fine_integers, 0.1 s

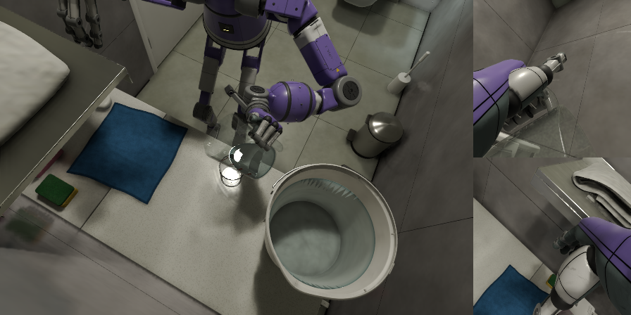R 474 -100 479, 0 0 -100, 100 0 0, 96, tips 15 -12 123, 21 106 124, 4 106 125, -13 107 122. L 583 194 304, 99 -17 3, -8 -62 -78, 0, tips 68 -94 79, 22 -45 57, 5 -44 53, -12 -43 52. Camera 819 202 834, -38 -5 -92, -25 97 5
47408,-9977,47873,22220,22203,8,9600,1492,-1201,12307,2112,10563,12425,394,10631,12533,-1256,10666,12163,58263,19352,30442,-16305,9621,-18221,0,6798,-9410,7925,2242,-4475,5668,523,-4423,5278,-1217,-4327,5190

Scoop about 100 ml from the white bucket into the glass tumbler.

47410,-9981,47862,22225,22203,4,9600,1492,-1200,12307,2112,10562,12425,393,10631,12533,-1256,10666,12164,56646,22241,27685,-16707,8362,-16862,0,6391,-9588,7939,2263,-4705,5514,522,-4655,5166,-1234,-4493,5048
